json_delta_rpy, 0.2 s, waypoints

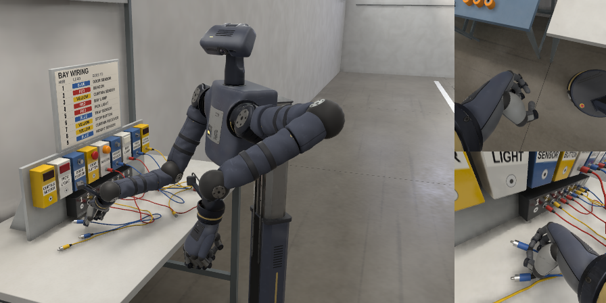R 566 -206 28, 47 -6 -88, -17 -99 -3, 0, tips 18 35 106, 19 55 108, 7 44 66, -10 40 60, -21 40 54. L 310 491 209, -50 -21 -84, -84 -12 53, 10, tips 17 -29 107, 17 -65 108, 7 -43 74, -10 -40 66, -21 -39 59. Base. Camera 653 1450 803, -36 -89 -29, -93 37 2

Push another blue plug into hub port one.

{"right": {"position": {"x": -10.0, "y": -6.9, "z": 16.4}, "rotation": {"roll": 5.9, "pitch": -1.6, "yaw": -3.7}, "thumb": {"thumb_x": 0.2, "thumb_y": 3.9, "thumb_z": -2.3}, "index": {"index_x": 0.7, "index_y": -2.8, "index_z": -1.5}, "middle": {"middle_x": 0.0, "middle_y": 0.2, "middle_z": 0.0}, "ring": {"ring_x": -0.2, "ring_y": -0.7, "ring_z": 0.2}, "little": {"little_x": 0.7, "little_y": -0.5, "little_z": 0.4}}, "left": {"position": {"x": -0.4, "y": -0.3, "z": 0.0}, "grip": 0.12, "thumb": {"thumb_x": -0.1, "thumb_y": 0.7, "thumb_z": -0.7}, "index": {"index_x": -0.1, "index_y": 0.2, "index_z": 0.0}, "middle": {"middle_x": 0.0, "middle_y": -0.8, "middle_z": -0.5}, "ring": {"ring_x": -0.1, "ring_y": 0.1, "ring_z": 0.0}, "little": {"little_x": -0.3, "little_y": -0.4, "little_z": -0.5}}}
